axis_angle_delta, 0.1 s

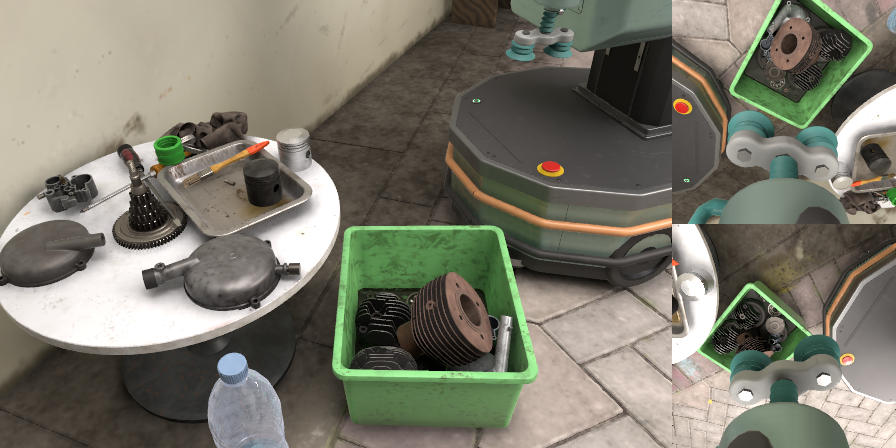R 458 -24 633, 1 6 -100, -79 -61 -4, 40. L 381 368 589, 8 -8 -99, 100 -2 8, 40. Camera 760 931 853, -17 -77 -61, -96 26 -6

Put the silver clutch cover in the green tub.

right position: 0.0 0.0 -2.6
left position: 0.0 0.0 -2.6
